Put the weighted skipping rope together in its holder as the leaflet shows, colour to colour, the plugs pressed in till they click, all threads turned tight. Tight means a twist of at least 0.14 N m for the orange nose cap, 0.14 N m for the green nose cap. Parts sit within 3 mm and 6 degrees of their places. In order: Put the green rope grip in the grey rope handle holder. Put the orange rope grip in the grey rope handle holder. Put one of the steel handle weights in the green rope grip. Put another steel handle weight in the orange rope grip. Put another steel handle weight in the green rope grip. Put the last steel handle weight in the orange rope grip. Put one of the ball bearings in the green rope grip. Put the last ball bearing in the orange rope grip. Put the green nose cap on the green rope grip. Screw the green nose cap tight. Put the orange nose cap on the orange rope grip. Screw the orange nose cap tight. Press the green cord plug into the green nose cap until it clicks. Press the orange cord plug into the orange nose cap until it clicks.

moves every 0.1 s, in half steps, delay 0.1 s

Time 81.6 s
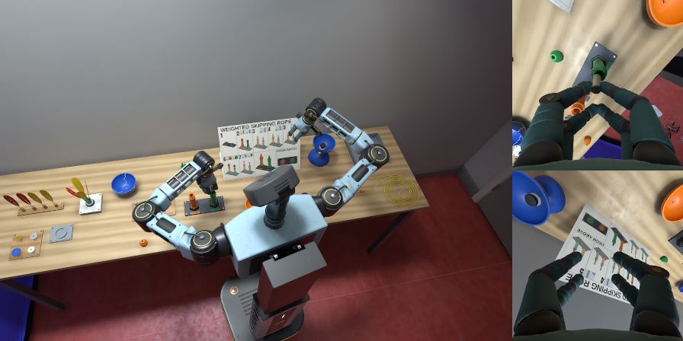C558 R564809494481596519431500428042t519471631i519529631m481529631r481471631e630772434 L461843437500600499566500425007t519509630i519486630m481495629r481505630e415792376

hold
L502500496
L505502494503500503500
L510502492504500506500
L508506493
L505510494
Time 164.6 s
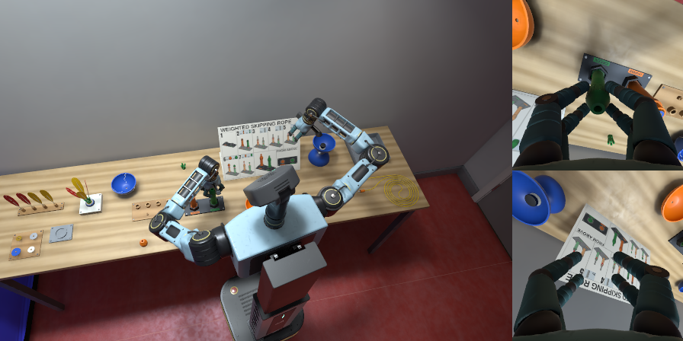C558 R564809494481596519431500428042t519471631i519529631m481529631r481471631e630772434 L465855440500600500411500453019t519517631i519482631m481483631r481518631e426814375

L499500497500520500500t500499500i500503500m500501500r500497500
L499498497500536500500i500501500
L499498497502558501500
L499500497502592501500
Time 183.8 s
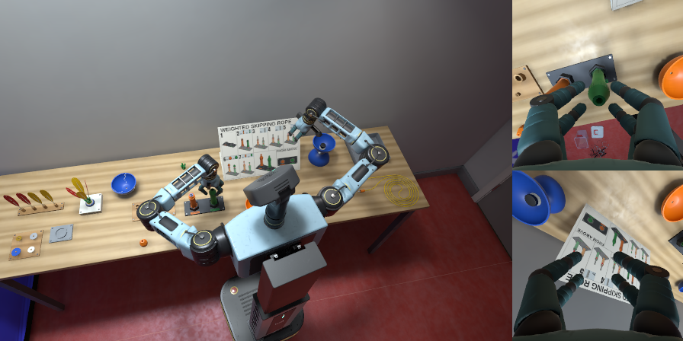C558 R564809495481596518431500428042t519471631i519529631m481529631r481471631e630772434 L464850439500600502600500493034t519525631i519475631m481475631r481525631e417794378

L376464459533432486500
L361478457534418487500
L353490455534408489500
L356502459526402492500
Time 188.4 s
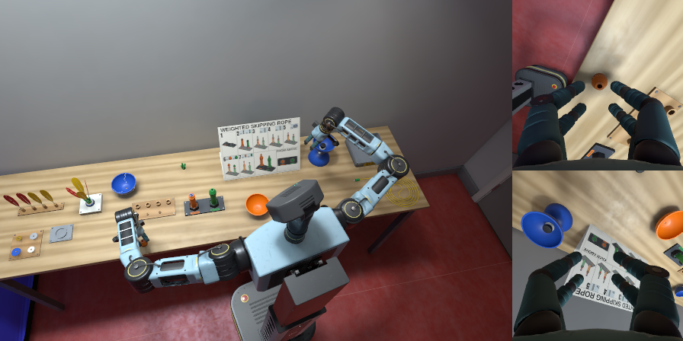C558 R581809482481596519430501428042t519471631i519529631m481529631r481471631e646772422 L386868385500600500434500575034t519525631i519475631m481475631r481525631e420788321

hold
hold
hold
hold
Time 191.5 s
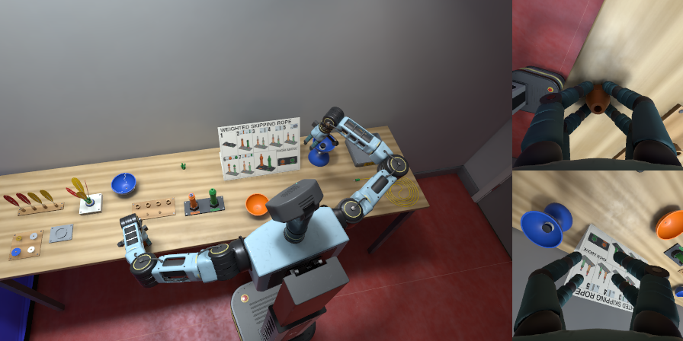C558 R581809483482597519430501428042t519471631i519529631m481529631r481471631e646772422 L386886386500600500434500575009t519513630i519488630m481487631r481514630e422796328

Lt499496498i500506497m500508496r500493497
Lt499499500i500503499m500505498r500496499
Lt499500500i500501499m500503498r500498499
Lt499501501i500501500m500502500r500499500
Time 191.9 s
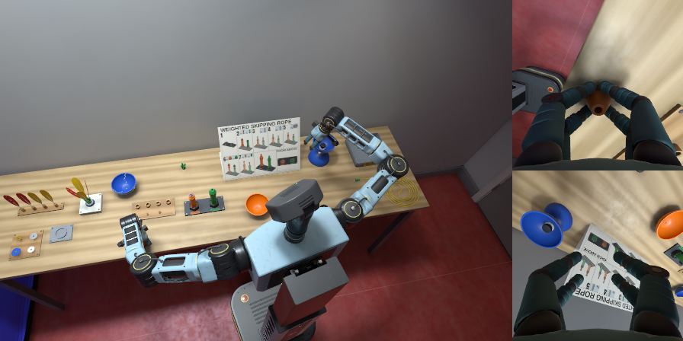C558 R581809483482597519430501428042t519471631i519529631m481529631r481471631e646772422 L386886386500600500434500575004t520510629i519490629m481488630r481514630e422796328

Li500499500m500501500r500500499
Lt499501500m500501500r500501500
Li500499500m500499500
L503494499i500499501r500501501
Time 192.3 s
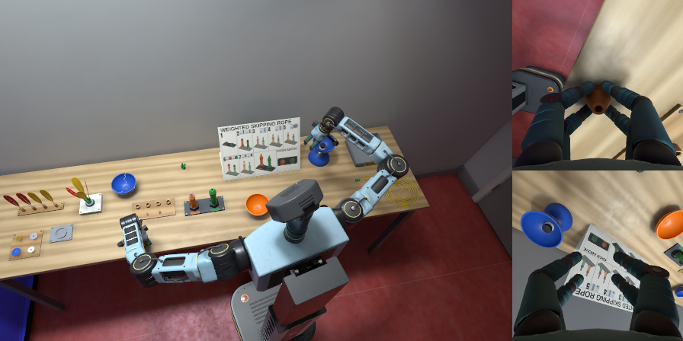C558 R581809483482597519430501428042t519471631i519529631m481529631r481471631e646772422 L386886386500600500434500575008t519512631i519488630m481488630r481515630e422796328

L503472499t499500500i500499500
L508446506500496500500t499498499i500503499m500503498r500497499
L530424525500478500500m500505499
L557414548500456500500t500497499r500496499
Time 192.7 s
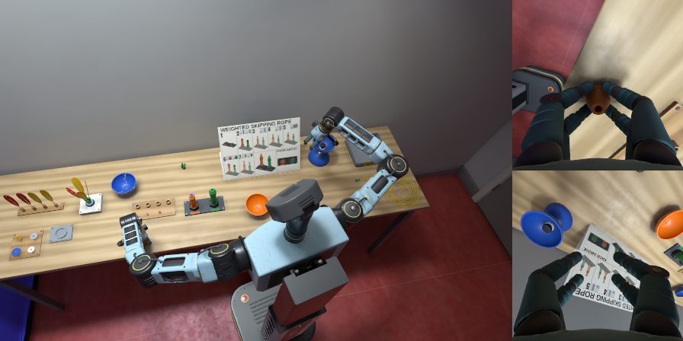C558 R580809483482597519430501428042t519471631i519529631m481529631r481471631e646772422 L386883387500600500434500575009t519512630i519488630m481487630r481515630e421795327

L582416570500434500500t500496499i500505498m500506498r500495498
L598420584500420500500i500506498m500507497r500494498
L606426592501412498500i500505498m500506497r500495498
L608428595501408498500t499498499i500503499m500503498r500497499
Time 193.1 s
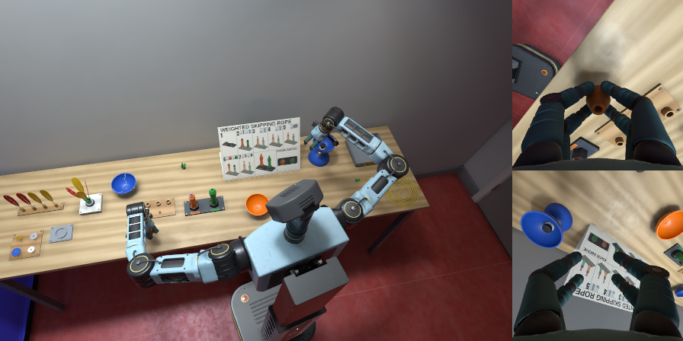C558 R581809483482597519430501428042t519471631i519529631m481529631r481471631e646772422 L396870395499600500416499554007t519511630i519488630m481488630r481514630e421792326

L611430594501406498500t499499500i500501500m500502500r500498500
L611428594501404498500m500501500r500499500
L609428593502404501500
L611428594502404501500t500499500i500501500r500499500
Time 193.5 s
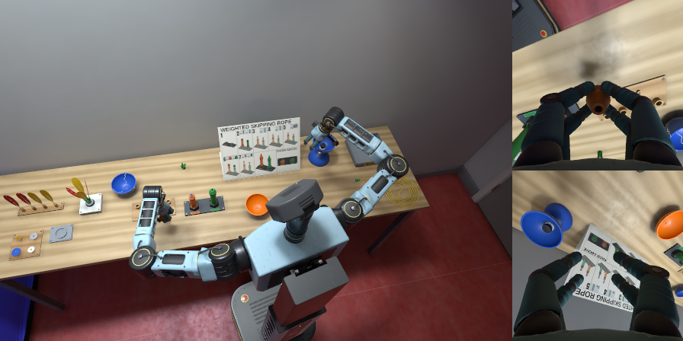C558 R581809483482597519430501428042t519471631i519529631m481529631r481471631e646772422 L415858412500600500400500502008t519512631i519488630m481487630r481515630e422794337

L609430593500406500500i500499500m500501500r500501500
L607434593501410498500e527502600
L596450583501420498500t499500500e530502593
L582472570503434499500t499499500
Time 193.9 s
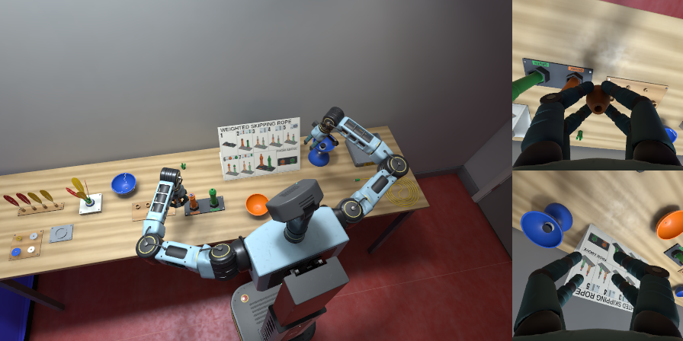C558 R581809483482597519430501428042t519471631i519529631m481529631r481471631e646772422 L431848426499600500411499455009t519512631i519487630m481487631r481516630e425795351

L556502547503456499500
L532524526503474499500
L514528508
hold
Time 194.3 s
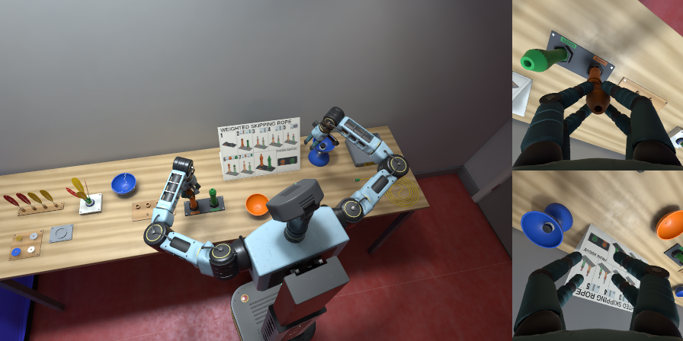C558 R581809483482597519430500428042t519471631i519529631m481529631r481471631e646772422 L440847434499600501424500435009t519512631i519487630m481487631r481516630e428796357

Lm500501500
L499502497500500500500
hold
hold
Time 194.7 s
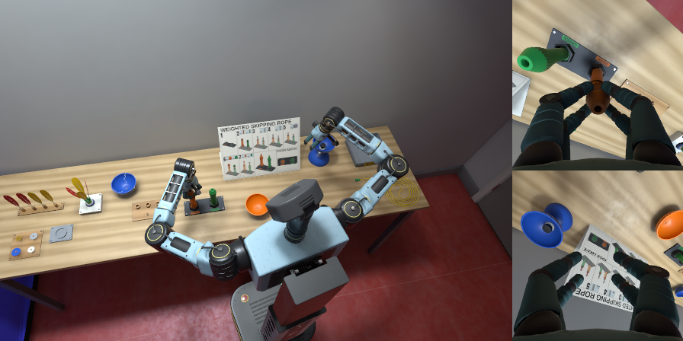C558 R581809483482596519430501428042t519471631i519529631m481529631r481471631e646772422 L440850434499600501425500434009t519512631i519487630m481486631r481516630e429797358

hold
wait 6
L501502498
L503506497
L503510497
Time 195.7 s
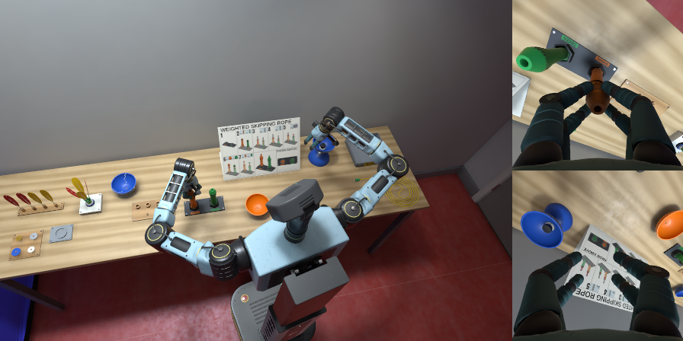C558 R581809483482597519430500428042t519471631i519529631m481529631r481471631e646772422 L440850434499600501425500434009t519512631i519487630m481486631r481516630e429797358

L503512497
L501514498
L501514498
L501516498
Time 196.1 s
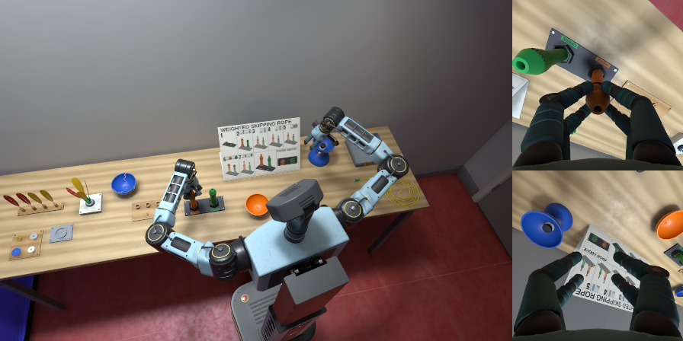C558 R581809483482597519430500428042t519471631i519529631m481529631r481471631e646772422 L440852434499600501425500434009t519512631i519487630m481486631r481516630e429798358

L501516498
L501514498
L499510497
hold
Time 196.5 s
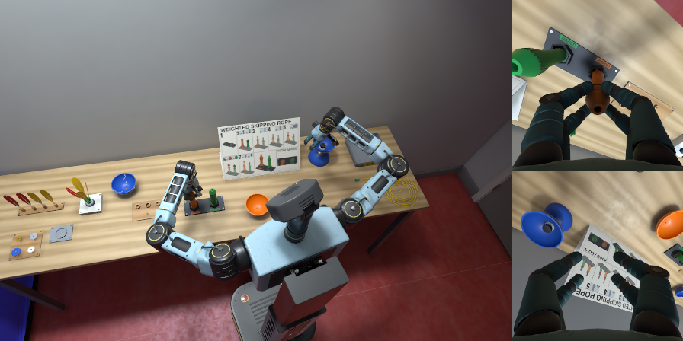C558 R581809483482596519430500428042t519471631i519529631m481529631r481471631e646772422 L441854434499600501425500434009t519512631i519487630m481486631r481516630e429799358

L499498497
hold
hold
hold
hold
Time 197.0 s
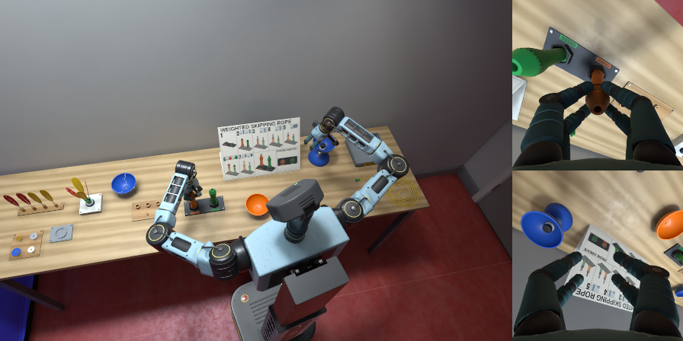C558 R581809483482597519430500428042t519471631i519529631m481529631r481471631e646772422 L440854434499600501425500434009t519512631i519487630m481486631r481516630e429799358

hold
L501500498500502500500
L501500498499520502500
L501502498499544502500
L499502497499580502500
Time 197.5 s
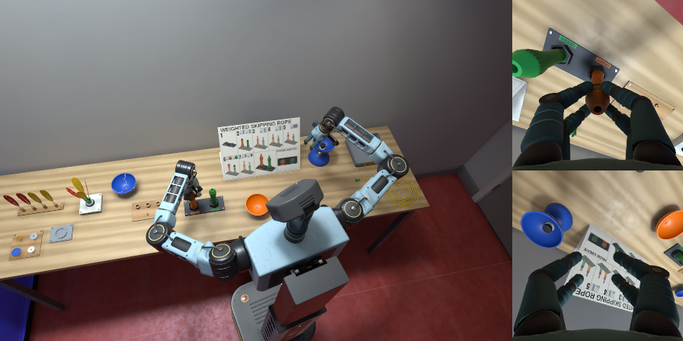C558 R581809483482596519430500428042t519471631i519529631m481529631r481471631e646772422 L440854434499600501422500437009t519512631i519487630m481486631r481516631e429799358

L500502496499612502500
L500502496499634502500
L499502497497646501500
L499502497497650501500
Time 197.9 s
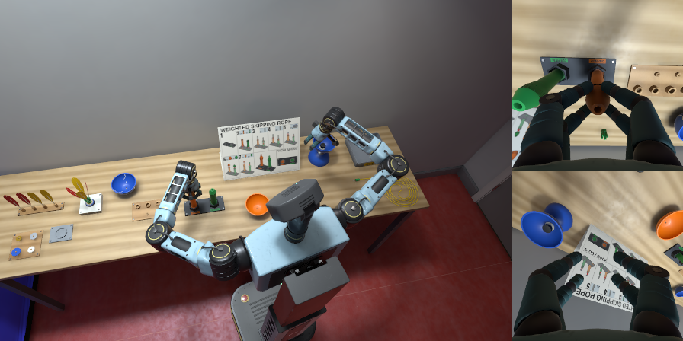C558 R581809483482596519430500428042t519471631i519529631m481529631r481471631e646772422 L440854434499600501401499488009t519512631i519487630m481486631r481516631e429797358

L499502497497652501500
L499502497497652501500
L500502496497652501500
L501500498499652502500
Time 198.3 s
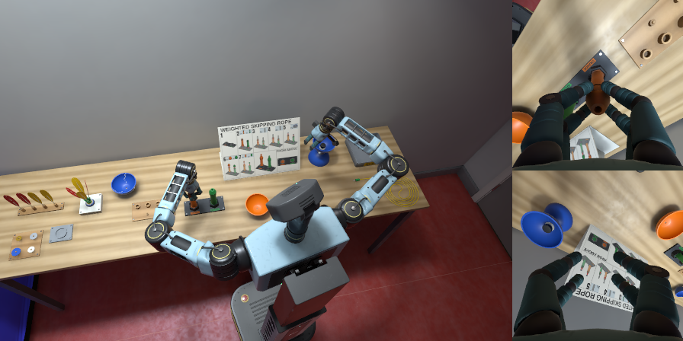C558 R581809483482596519430500428042t519471631i519529631m481529631r481471631e646772422 L440854434499600501422499563009t519512631i519487630m481486631r481516631e428796358

L501502498499652502500
L501502498499652502500
L500502496497652501500
L500500496497652501500
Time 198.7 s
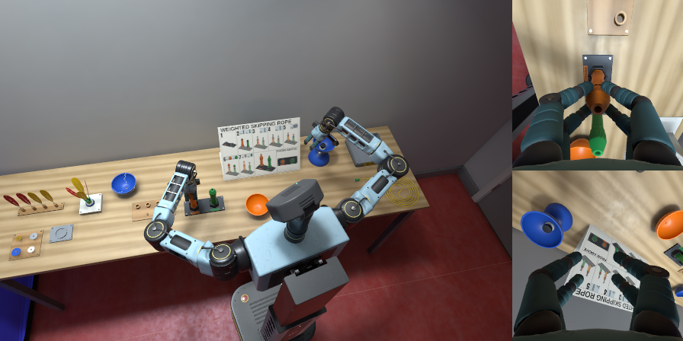C558 R581809483482596519430500428042t519471631i519529631m481529631r481471631e646772422 L440854434499600501500499600009t519512631i519487630m481487631r481516631e428794358

L499500497497652501500
L501502498497652501500
L501502498499652502500
L501502498499654502500
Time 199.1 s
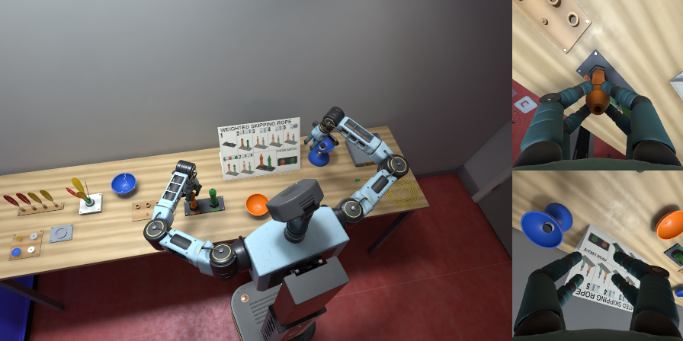C558 R581809483482596519430500428042t519471631i519529631m481529631r481471631e646772422 L440854434499600500572501570009t519512631i519486630m481486631r481516631e428793359

L499500497497654501500
L499500497497652501500
L499502497497652501500
L501502498498652499500
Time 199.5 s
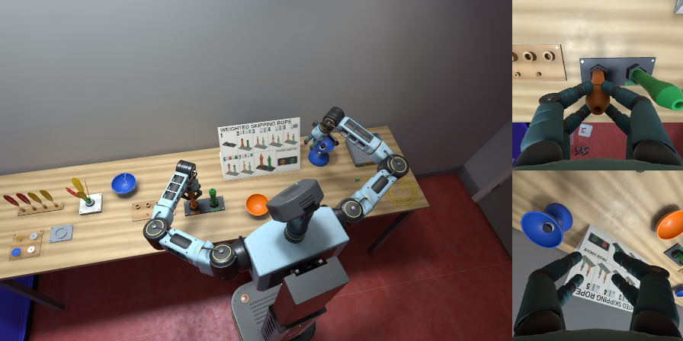C558 R581809483482596519430500428042t519471631i519529631m481529631r481471631e646772422 L440854434498600501600502507009t519512631i519486630m481486631r481516631e428792359

L499502497498652499500
L499500497497652501500
L500502496497652501500
L500500496497652501500
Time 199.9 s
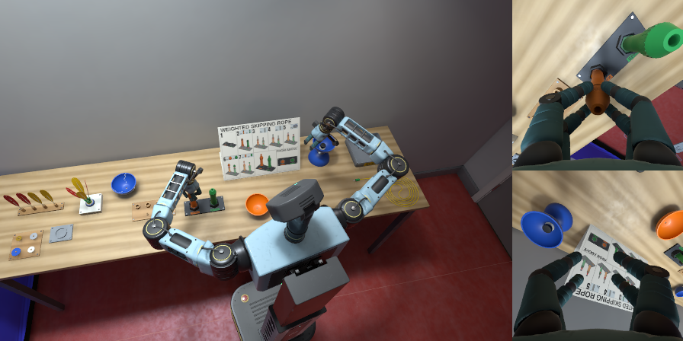C558 R581809483482596519430500428042t519471631i519529631m481529631r481471631e646772422 L440854434499600501575501434009t519512631i519486630m481486631r481516631e427791359

L499502497497648501500
L499502497499612502500
L499502497500570500500
hold
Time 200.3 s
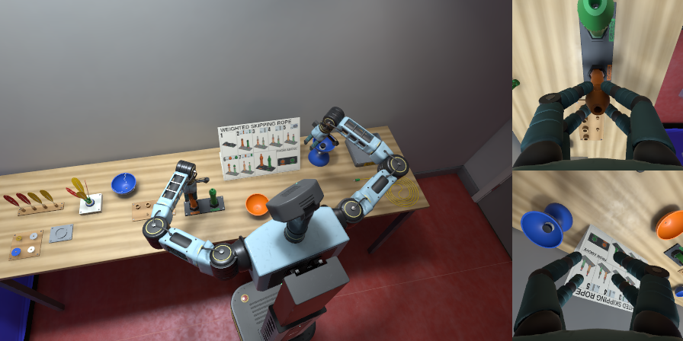C558 R581809483482596519430500428042t519471631i519529631m481529631r481471631e646772422 L440855434499600501513501401009t519512631i519486630m481486631r481516631e427790359

hold
hold
hold
L499500497500492500500
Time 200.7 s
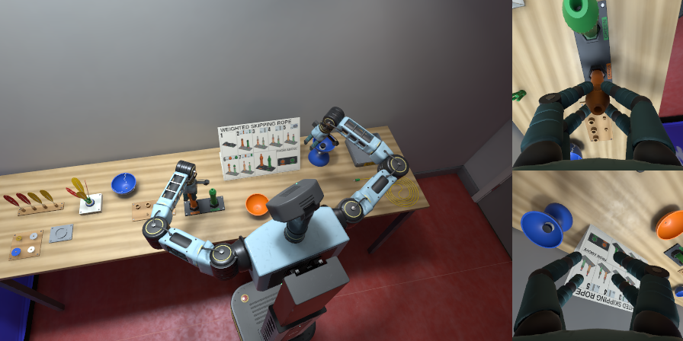C558 R581809483482596519430500428042t519471631i519529631m481529631r481471631e646772422 L441855434499600501504501400009t519512631i519486630m481486631r481516631e427790359

L499500497500486500500t500502500i500499500m500499499r500501500
L499500497500472500500t500507500i500495501m500495500r500503500
L496500498500456500500t500510500i500492501m500493500r500505501
L498500499500418500500i500492500m500493500
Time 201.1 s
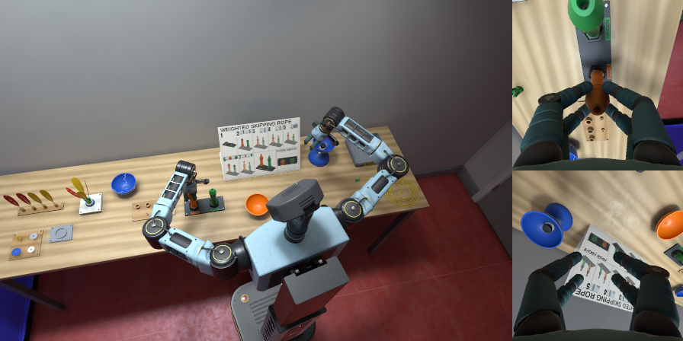C558 R581809483482597519430500428042t519471631i519529631m481529631r481471631e646772422 L440855434499600501512501401015t519515631i519485631m481484631r481518631e427790359

L499500497503382499500i500493500m500495500
L499500497503352499500i500497500r500502500
L499498497503338499500m500499500
L499498497503332499500
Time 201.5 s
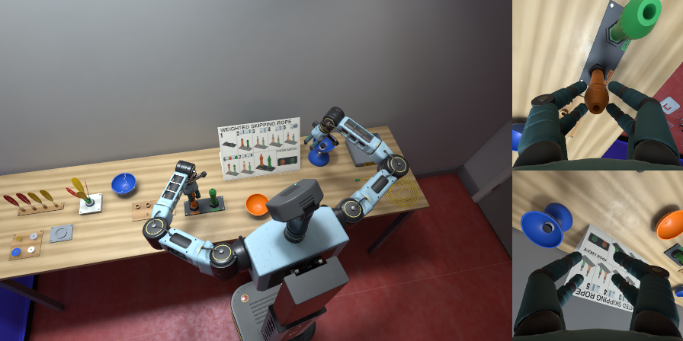C558 R581809483482597519430500428042t519471631i519529631m481529631r481471631e646772422 L440855434499600501566501425028t519522631i519477631m481478631r481521631e427791359

L501500498503330499500i500501500
L501500498503330499500
L501498498503330499500
L502498496503330499500
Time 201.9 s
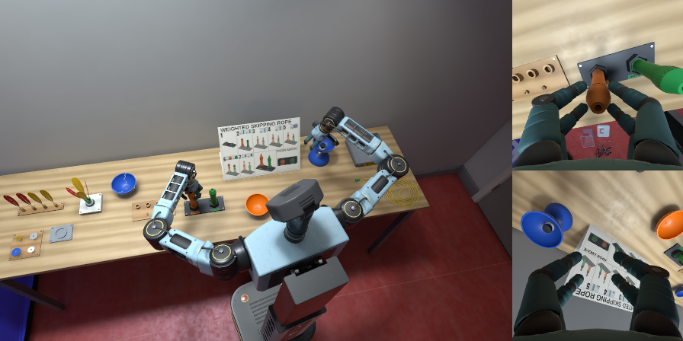C558 R581809483482597519430500428042t519471631i519529631m481529631r481471631e646772422 L440855434499600500599501514028t519522631i519478631m481478631r481522631e428793359

L501498498503330499500
L501500498503330499500
L501500498503330499500
L499500497503328499500
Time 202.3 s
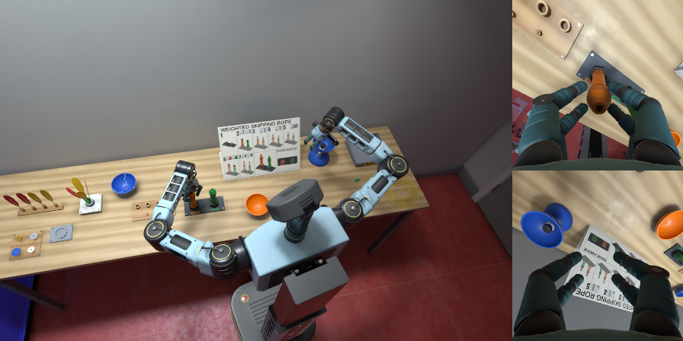C558 R581809483482596519430500428042t519471631i519529631m481529631r481471631e646772422 L440855434499600501560500580028t519522631i519478631m481478631r481522631e428794358

L499498497503328499500
L499500497503328499500
L501500498503330499500e505508504
L502500496503330499500
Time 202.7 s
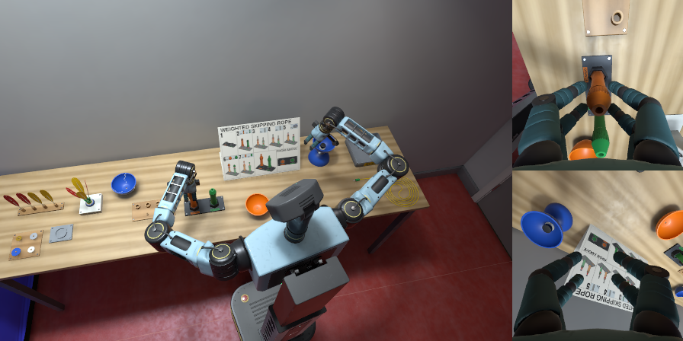C558 R581809483482597519430500428042t519471631i519529631m481529631r481471631e646772422 L440855434499600501475499597028t519522631i519478631m481478631r481522631e428796358

L501498498503330499500
L499498497503330499500
L499498497503330497500
L499498497503330497500
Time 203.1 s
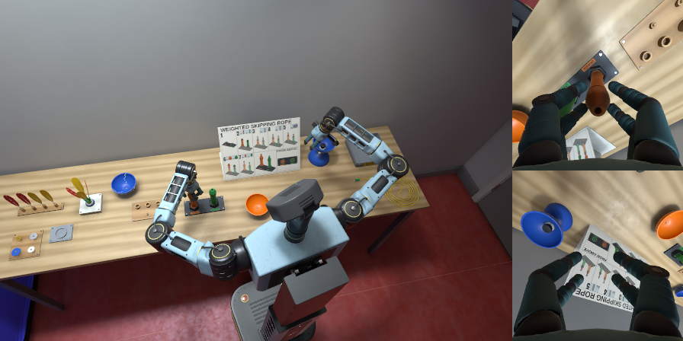C558 R581809483482597519430500428042t519471631i519529631m481529631r481471631e646772422 L440855434498600501405498531028t519522631i519478631m481478631r481522631e429798358

L502500496502330496500
L501500498501330498500
L501500498501338498500
L501500498501378498500
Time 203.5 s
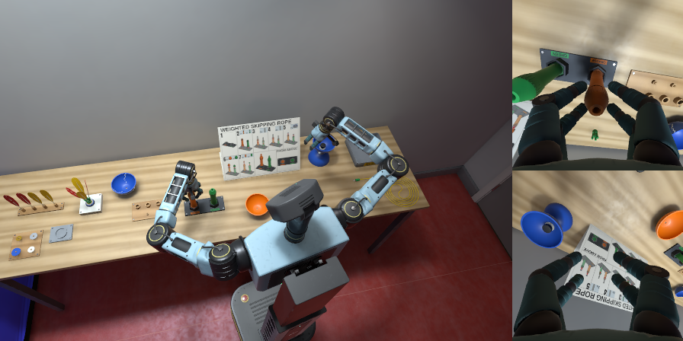C558 R581809483482597519430500428042t519471631i519529631m481529631r481471631e646772422 L440855434499600501411499455028t519522631i519478631m481478631r481522631e430799358

hold
hold
L499498497500488500500
L499498497
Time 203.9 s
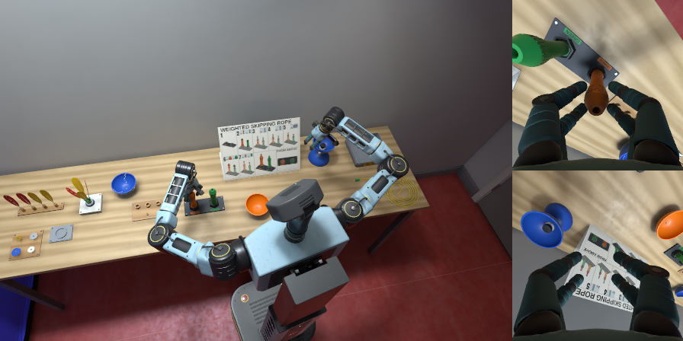C558 R581809483482597519430500428042t519471631i519529631m481529631r481471631e646772422 L440855434499600500436500423028t519522631i519478631m481478631r481522631e430801358

hold
hold
L501500498502504501500t500495500i500505500m500505500r500495500
L501500498502508501500
L500500496500510500500m500505500r500495500
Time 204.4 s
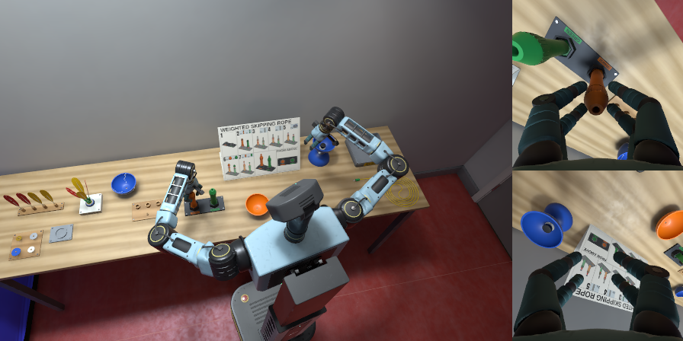C558 R581809483482597519430500428042t519471631i519529631m481529631r481471631e646772422 L440855434499600500437500422026t519521631i519479631m481478631r481521631e430801358

L500498496500512500500t500496500i500504500m500505500r500495500
L499498497500514500500t500495499i500508498m500508498r500492498
L501498498500520500500t500488495i500518492m500519492r500481492
L501500498500536500500t500482491i500528485m500528485r500472485
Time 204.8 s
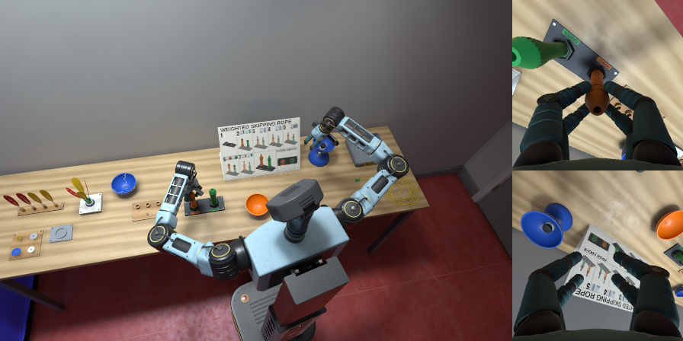C558 R581809483482597519430500428042t519471631i519529631m481529631r481471631e646772422 L440855434499600501433500426015t519515631i519485631m481485631r481515631e430801358

L501498498500558500500t500488495i500519492m500518492r500481491
L499498497499592502500t499492497i500515494m500513494r500484493
L500498496499624502500t499494498i500512495m500508496r500488495
L499498497499648502500t499496498i500510496m500506497r500491496
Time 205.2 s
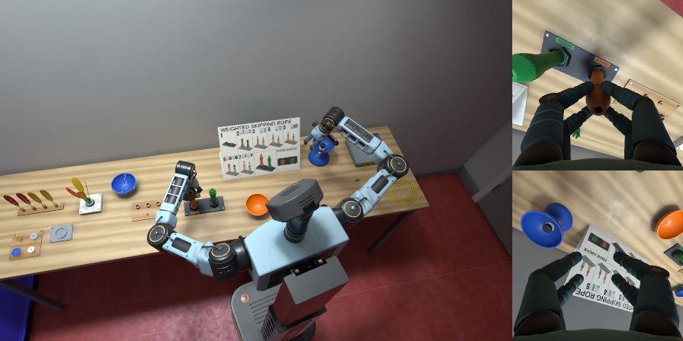C558 R581809483482597519430500428042t519471631i519529631m481529631r481471631e646772422 L440855434499600501416500446008t520511629i519487630m481490629r481511629e430800358

L501498498497660501500t499494498i500512495m500508497r500490495
L501498498497664501500i500513494m500509496r500489495
L501498498497664501500t499493497i500514494m500510496r500487494
L499498497499666502500i500515494
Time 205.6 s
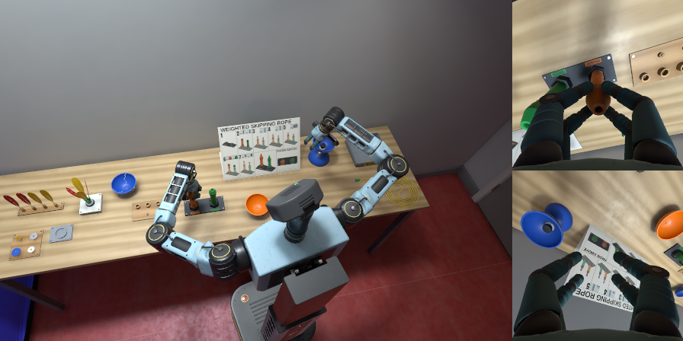C558 R581809483482597519430500428042t519471631i519529631m481529631r481471631e646772422 L440855434499600501402499521009t520512629i519487630m481489629r481511630e429798358

L500498496499666502500i500514494r500488495
L500498496499666502500m500509496
L499498497499666502500
L499498497497666501500
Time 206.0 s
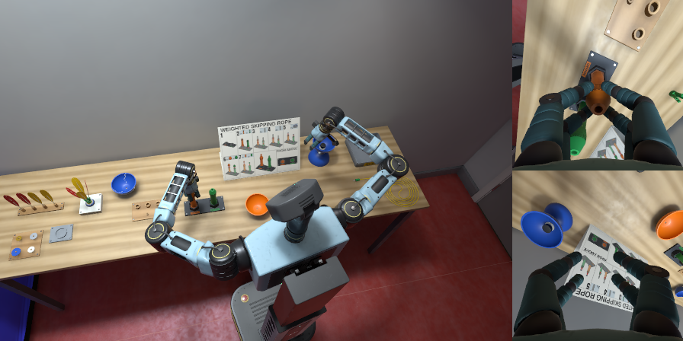C558 R581809483482597519430500428042t519471631i519529631m481529631r481471631e646772422 L440855434499600501453499588009t520512629i519487630m481490629r481511630e429796358

L501498498497666501500
L501498498499666502500
L501498498499666502500
L500498496499666502500
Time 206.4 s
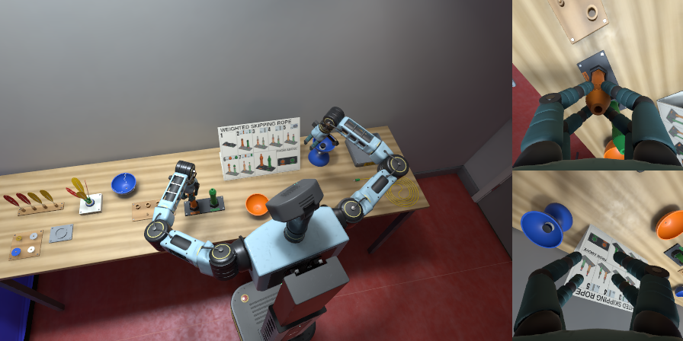C558 R581809483482597519430500428042t519471631i519529631m481529631r481471631e646772422 L440855434499600500537500593009t520512629i519487630m481490629r481511630e428795359

L499498497499666502500
L499498497499666502500
L499498497499666502500
L499498497497666501500
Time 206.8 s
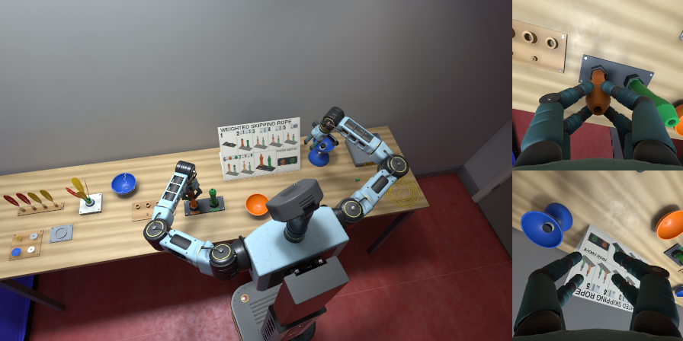C558 R581809483482597519430500428042t519471631i519529631m481529631r481471631e646772422 L440855434499600501598501521009t520512629i519487630m481490629r481511630e428793358

L502498496497666501500
L502498496497666501500
L502498496499666502500i501515493m501509496r501488495
L499498497499666502500
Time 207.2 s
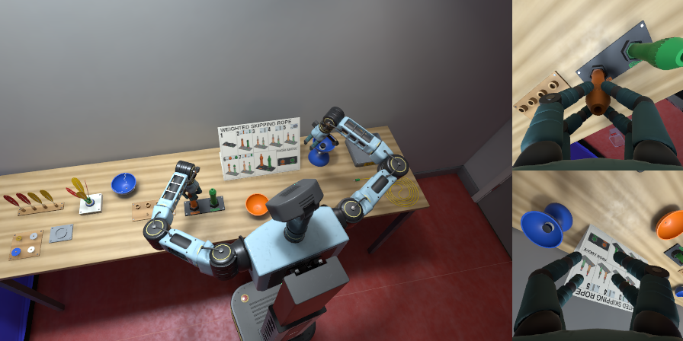C558 R581809483482597519430500428042t519471631i519529631m481529631r481471631e646772422 L440855434499600501585501448008t520512629i519487630m481489629r481511630e427792359

L499498497499658502500
L499498497497618501500
L499498497499572502500
hold
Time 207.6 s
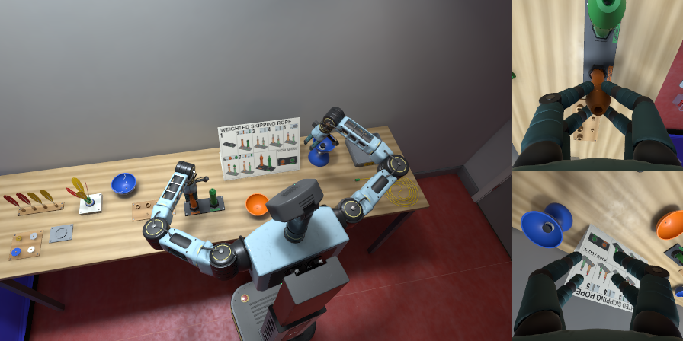C558 R581809483482597519430500428042t519471631i519529631m481529631r481471631e646772422 L440855434499600501520501402008t520512629i519487630m481489629r481512630e427791359

Lt498497499i501510496m501504498r501492497
Li501510496m501504499r501492497
L501498498500500500500i501510496m501504499r501492497
L501498498500498500500t499496499i501508497m501504498r501493497
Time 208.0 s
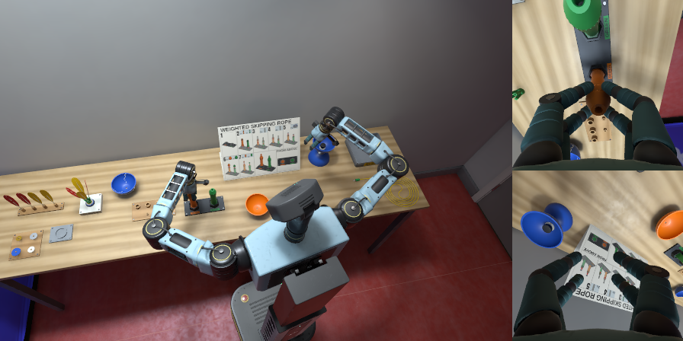C558 R581809483482597519430500428042t519471631i519529631m481529631r481471631e646772422 L440855434499600501506501400009t519513629i519487630m481489629r481512630e427791359

L501498498500494500500t500499500i500503499m500502499r500498499
L499498497500484500500t500501500i500499500m500499500r500501500
L500498496500462500500t500503500i500497500m500497500r500503500
L500498496500434500500t500505500i500495500m500495500r500505500
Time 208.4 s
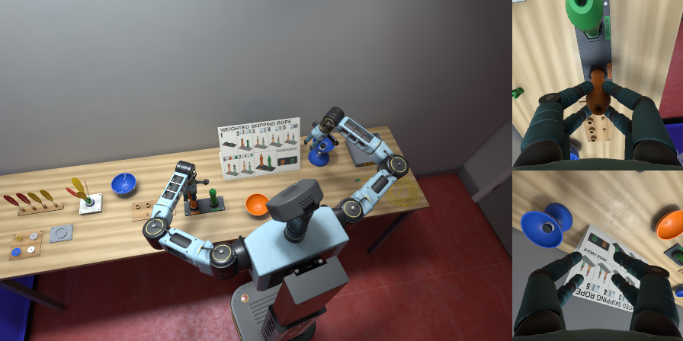C558 R581809483482597519430500428042t519471631i519529631m481529631r481471631e646772422 L440855434499600501510501401012t519514630i519486630m481488630r481513630e427791359

L502498496501398498500t499507500i500493500m500491500r500508500e501498503
L501498498503368499500t499508501i500492501m500492501r500509501
L501498498503346499500t499504501i500496501r500506501
L499498497503336499500r500502501
